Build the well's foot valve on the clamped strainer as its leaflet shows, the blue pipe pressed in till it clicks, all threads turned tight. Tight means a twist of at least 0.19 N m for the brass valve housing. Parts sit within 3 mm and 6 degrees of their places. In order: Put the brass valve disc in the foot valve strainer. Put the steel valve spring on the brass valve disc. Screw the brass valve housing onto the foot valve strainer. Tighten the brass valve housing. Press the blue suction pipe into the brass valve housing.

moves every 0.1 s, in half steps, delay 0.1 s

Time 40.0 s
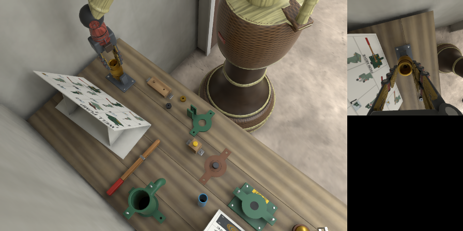C566 R420758426500600499584500554042e494619454

R501500502502626499500
R501500502502626499500
R501500502500626500500
R501500502500626500500
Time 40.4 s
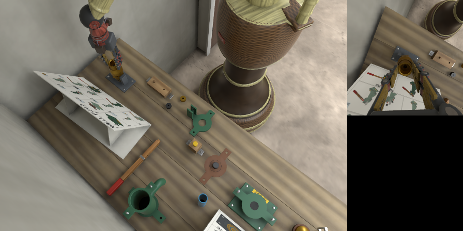C566 R420758426500600500595500470042e494619454

R501500502500626500500
R501500502500626500500
R503500501500626500500
R503500501501626502500
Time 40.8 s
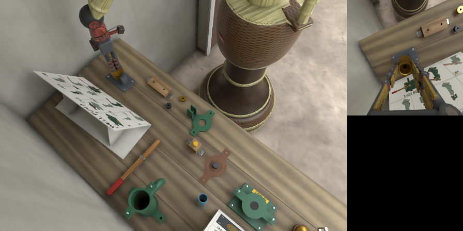C566 R420758426500600500538500408042e494619454

R501500502501626502500
R501500502502626499500
R501500502502626499500
R501500502502624499500
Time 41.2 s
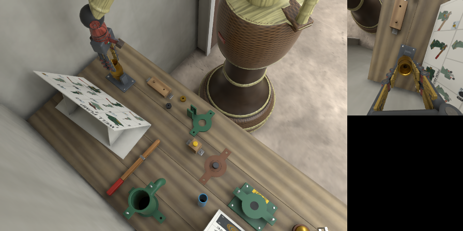C566 R420758426500600499454500411042e494619454

R501500502502624499500
R501500502502626499500
R501500502502626499500
R501500502502626499500
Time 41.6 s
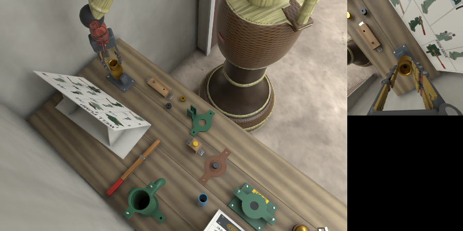C566 R420758426500600499402500478042e494619454

R501500502500626500500
R501500502500626500500
R501500502500618500500
R501500502500578500500
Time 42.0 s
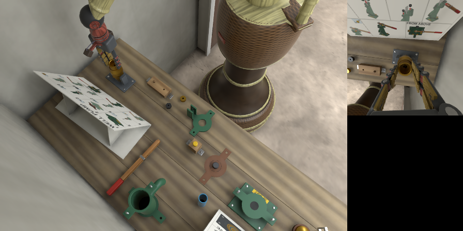C566 R420758426500600500421500561042e494620454

hold
R501500502500506500500
hold
hold
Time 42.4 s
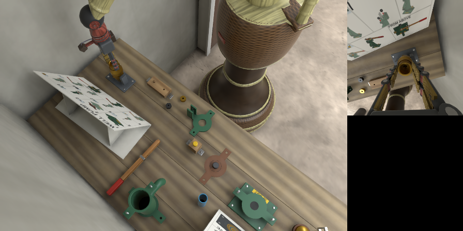C566 R420758426500600500446500584042e494620454

R501496502
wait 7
R503496501500500500511
hold
hold
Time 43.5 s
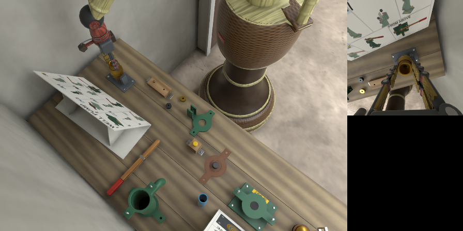C566 R420758426500600500446500584042e494620454

hold
hold
hold
R502498504500488500500
